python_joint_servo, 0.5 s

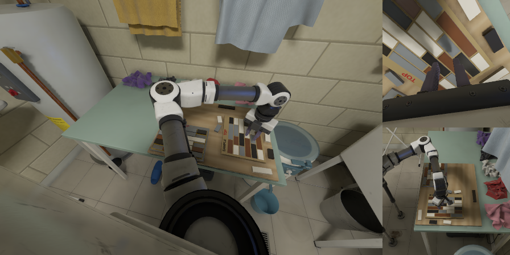R joints -40 100 88 112 80 89 -46, 675 -130 848, -1 1 -100, -44 -90 0, 28. Torso joints 533. Base. Camera 244 24 1321, 62 20 -76, 31 -95 0
arm.servo_j([-0.700, 1.743, 1.533, 1.961, 1.394, 1.548, -0.803])
arm.gripper.move(0.028)
torso.move(0.533)
base.move(0.000, 0.000, 0.000)

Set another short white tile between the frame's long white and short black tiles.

arm.servo_j([-0.442, 1.745, 1.600, 1.679, 1.398, 1.522, -1.133])
